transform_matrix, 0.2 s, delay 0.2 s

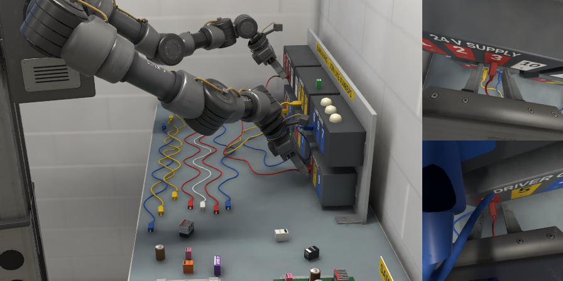R 684 -10 57, 56 -4 -83, -19 -98 -8, 37. L 767 431 190, 60 -10 -79, -19 -98 -2, 37. Base. Camera 128 -1431 813, 19 89 -41, 98 -21 -2
right matrix: 0.810 -0.189 0.556 0.684 -0.201 -0.979 -0.041 -0.010 0.551 -0.079 -0.831 0.057; gripper: 0.037
left matrix: 0.776 -0.191 0.601 0.767 -0.166 -0.981 -0.097 0.431 0.608 -0.024 -0.793 0.190; gripper: 0.037
base: 0.000 0.000 0.000

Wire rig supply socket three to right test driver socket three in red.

right matrix: 0.813 -0.190 0.551 0.673 -0.202 -0.979 -0.039 -0.007 0.546 -0.080 -0.834 0.073
left matrix: 0.776 -0.191 0.601 0.756 -0.166 -0.981 -0.097 0.432 0.608 -0.024 -0.793 0.205
